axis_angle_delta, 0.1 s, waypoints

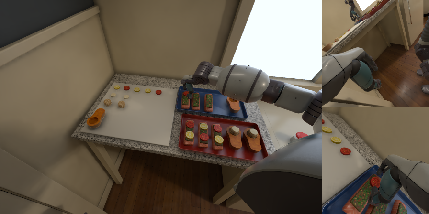R 679 -479 941, 0 -1 -100, 97 -26 1, 29, tips 24 23 133, 24 93 135, 8 54 92. L 271 244 787, 5 -6 -100, -49 87 -8, 35, tips 22 -30 153, 30 -85 155, 6 -86 154. Base. Head -25 46. Camera 111 -34 1542, 63 -29 -72, -42 -91 0

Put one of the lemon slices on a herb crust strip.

right position: 2.6 3.6 3.7; rotation: 0.48 0.23 0.85 0.4; gripper: 3.1; thumb: 0.0 -0.1 0.2; index: 0.0 0.1 0.2; middle: 0.0 0.0 0.1
left position: 0.0 0.0 0.0; rotation: -0.37 0.57 -0.73 0.8; gripper: 3.5; thumb: 0.0 0.0 0.0; index: 0.1 -0.1 -0.1; middle: 0.0 0.0 0.0
base: 0.0 0.0 0.0
head: 0.1 0.0
